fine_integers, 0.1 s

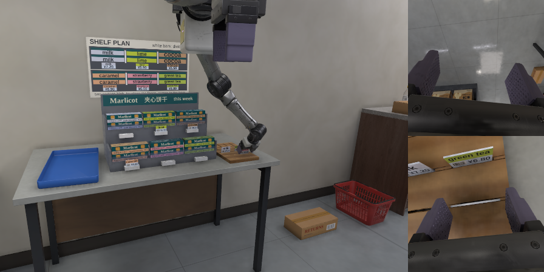R -312 -436 45, 19 -61 -77, -96 -29 0, 76. L 48 622 545, 0 0 -100, 0 -100 0, 94. Base. Camera 152 1077 529, -14 -96 -25, -99 13 3
-31172,-43605,4481,21069,-15616,7693,7616,4807,62237,54457,-31415,1,0,9400,0,0,0

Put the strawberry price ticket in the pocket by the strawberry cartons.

-31133,-43572,4463,21068,-15623,7688,5516,4807,62245,54460,-31416,1,1,9400,17,7,0
